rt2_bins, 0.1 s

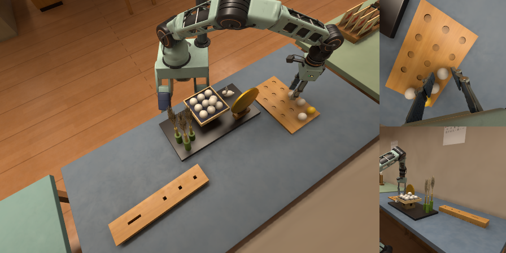R 227 563 51, 0 0 -100, -98 18 0, 52. Base. Camera 793 139 772, -47 -8 -88, -2 100 -8

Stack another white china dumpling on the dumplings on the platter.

0 128 128 127 128 128 128 159 128 128 128
